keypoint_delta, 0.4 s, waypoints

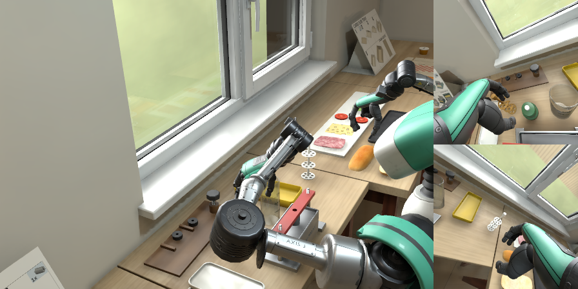R 423 663 1344, 1 100 -1, -69 1 72, 44, tips 15 18 124, 23 76 125, 6 77 125, -10 40 66, -22 39 60. L 66 706 1086, 2 99 14, 98 0 -18, 44, tips 15 -17 124, 23 -76 125, 7 -76 125, -10 -42 60, -21 -39 55. Base. Camera 897, -3 46 89, 100 6 0

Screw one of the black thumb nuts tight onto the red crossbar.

R500500500497499503504499496t500501500i500499500m500499500r500500500l500500500 L386515533480503518475498454t500499500i500499500m500499500r500502505l500500503 B500500500
